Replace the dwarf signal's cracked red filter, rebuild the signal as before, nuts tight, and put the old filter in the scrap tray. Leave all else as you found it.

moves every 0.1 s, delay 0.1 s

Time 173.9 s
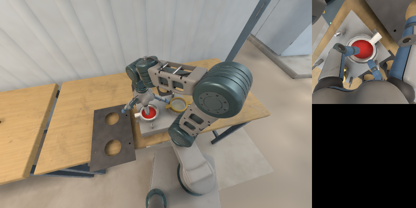C555 R489631337504600501475500597039t500471657i624500638m500529657r376500638e539546289 E507555

R551492512500501498500
R549494512
R541500510500500498500
R529504507
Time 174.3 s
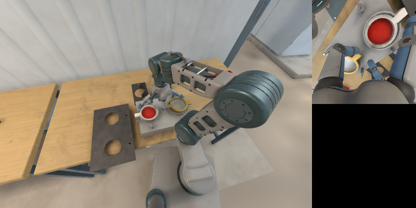C555 R511629343505600501476500597039t500471657i624500638m500529657r376500638e549547285 E507555

R514503504
hold
hold
hold
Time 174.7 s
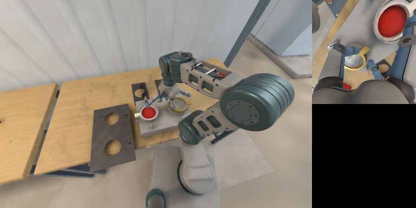C555 R516630344507600501475500597039t500471657i624500638m500529657r376500638e550547285 E507555

hold
R500509500
R500518500
R499520500
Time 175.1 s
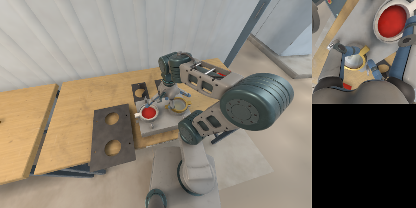C555 R516632344507600501475500597039t500471657i624500638m500529657r376500638e549547286 E507555

R499518499
R500514500
R500510500
R500505500
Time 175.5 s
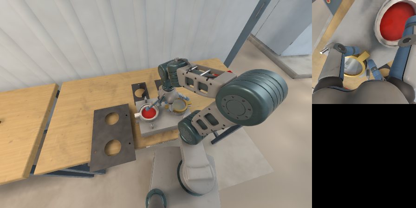C555 R516639344507600501475501597039t500471657i624500638m500529657r376500638e548546288 E507555

hold
hold
Rt500505500m500495500
Rt500511500m500489500
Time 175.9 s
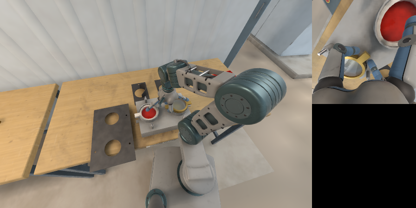C555 R516640344507600501475500597037t500472657i624500638m500528657r376500638e547546288 E507555

Rt500511500m500489500
Rt500503499m500495498
Rt500514493i496500504m500478488r503500502
Rt500526483i494500505m500461471r505500505
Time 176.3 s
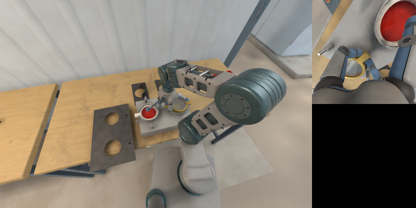C555 R516640344507600501475500597020t500480657i624500638m500520657r376500638e548546288 E507555

Rt500534476i493500506m500453460r507500506
Ri493500505m500455460r507500505
Rt500531477i493500505r507500505
Ri493500505r507500505
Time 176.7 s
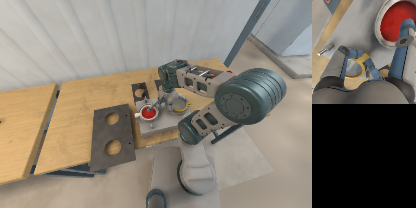C555 R516640344507600501475500597015t500483655i616500645m500517655r384500644e548546288 E507555

Ri493500505r507500505
R500499500t500531478i493500505r507500505
R500495500i493500504r507500505
R500491500i493500504r507500504
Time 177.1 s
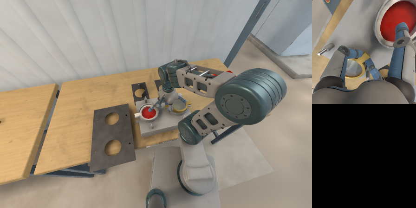C555 R516640344507600501475500597015t500483655i608500650m500517655r391500650e548546288 E507555

R501489500i493500504r507500504
R500489500i493500504r504500502
R500489500r504500502
R500489500
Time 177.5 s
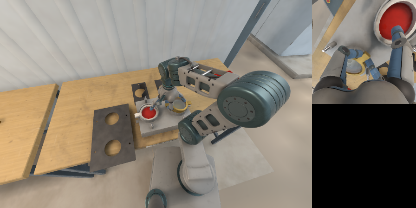C555 R516635344507600501475500597015t500483655i599500655m500517655r398500654e549547286 E507555

R500486500r503500501
R500484500r503500501
R500489500
hold
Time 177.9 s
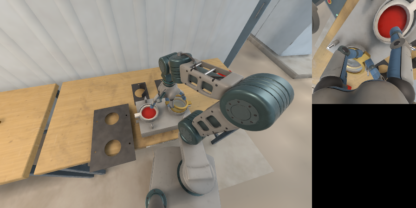C555 R516630344506600501475500597015t500483655i598500656m500517655r402500655e550547285 E507555

hold
hold
R498486499
R494473498500500500500
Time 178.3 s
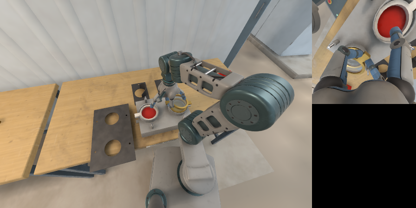C555 R516628344506600501475501597015t500483655i598500656m500517655r402500656e550547284 E507555

R485472496500500501500
R476479494500500501500
R465488492
R456494489
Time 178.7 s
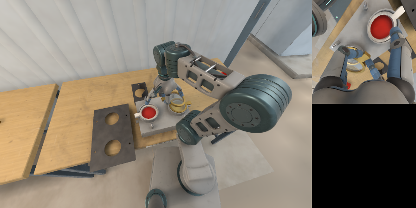C555 R508619342505600501475500597015t500483655i598500656m500517655r402500656e549547284 E507555

R452496488500500500500
R452496488
R453497488500500501500
R453497488
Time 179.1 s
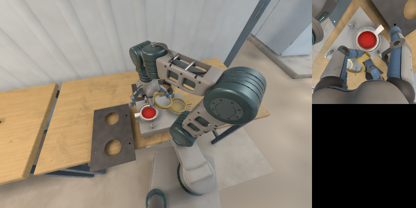C555 R488617337505600501475500597015t500483655i598500656m500517655r402500656e540546288 E507555

R456498489
R463500491
R479500495
R493499498
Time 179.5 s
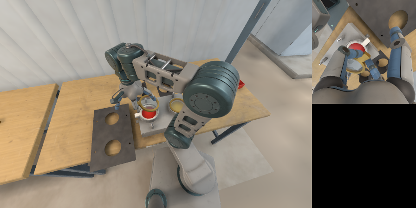C555 R471617332504600501476500597015t500483655i598500656m500517655r402500656e527545292 E507555

hold
hold
R500510500
R501519500
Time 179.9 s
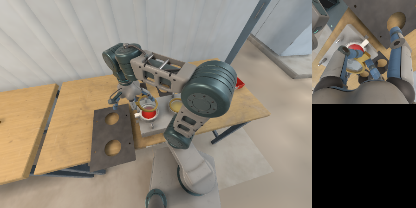C555 R470618332504600501475500597015t500483655i598500656m500517655r402500656e527545292 E507555

R501523500
R500523500
R500523500500499500500
R501522500
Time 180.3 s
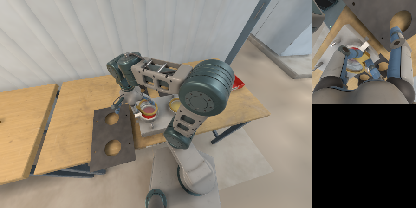C555 R470628332504600501475500597015t500483655i598500656m500517655r402500656e526545293 E507555

R501518500
R500515500
R500513500
R500511500
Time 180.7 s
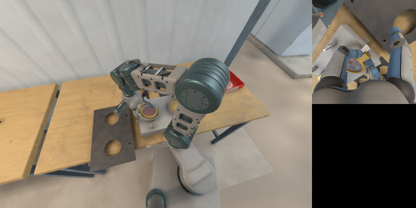C555 R470636332504600501475500597015t500483655i598500656m500517655r402500656e524545294 E507555

R501511500
R502511500
R502510500
R502508500
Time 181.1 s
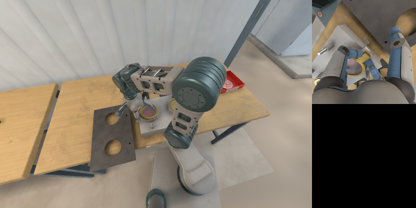C555 R470641332504600501474500597015t500483655i598500656m500517655r402500656e523545295 E507555

R501508500501500497500
R501508500501500495500
R501505500501500496500
hold
